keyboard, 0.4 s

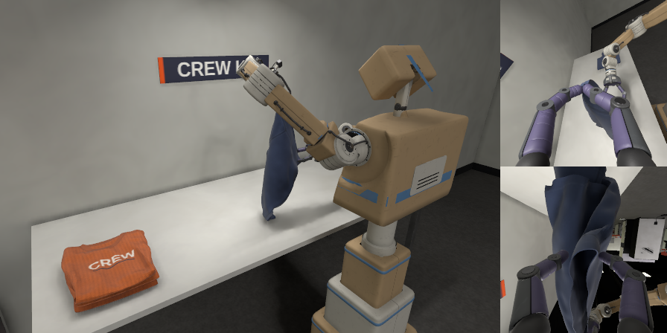R 223 522 1403, -84 28 -47, 49 0 -87, 47, tips 0 -32 146, 0 32 146. L 135 193 1344, 57 42 71, 56 43 -71, 0, tips 0 6 146, 0 -9 145. Base. Camera 1633, 0 37 93, 100 -1 0

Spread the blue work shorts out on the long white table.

R> d1 f1 s3 x12 thumb 0 4 0 index 0 -4 0
